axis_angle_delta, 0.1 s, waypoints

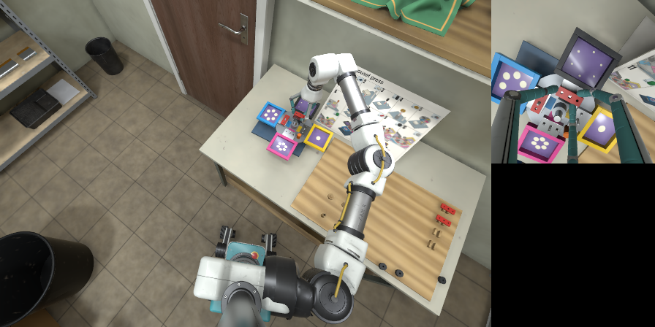R 739 -165 101, 0 0 -100, -39 -92 0, 36, tips 0 -41 199, 15 7 200, -15 7 199. Base. Camera 138 2 957, 35 6 -93, 16 -99 0

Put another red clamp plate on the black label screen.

position: 0.0 0.0 -0.6; rotation: -0.14 -0.14 0.98 0.5; gripper: 2.1; thumb: 0.0 0.6 -0.1; index: -1.5 -0.6 -0.5; middle: 1.5 -0.7 -0.6
base: 0.0 0.0 0.0
